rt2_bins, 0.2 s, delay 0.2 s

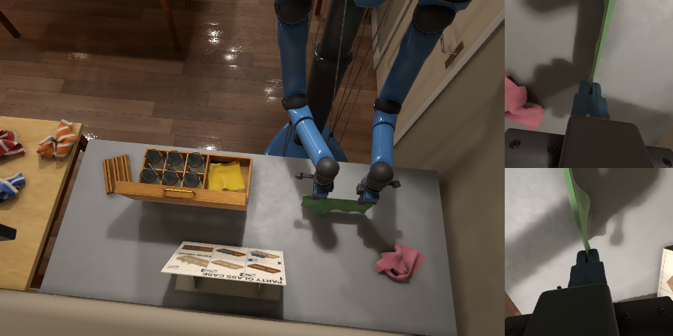R 527 -46 974, 13 0 -99, 99 0 13, 2. L 529 137 975, 13 0 -99, -99 1 -13, 2. Base. Camera 965 -260 2255, -39 -4 -92, -9 100 0

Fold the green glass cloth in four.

0 129 127 128 128 128 128 255 129 127 128 128 128 128 255 128 128 128
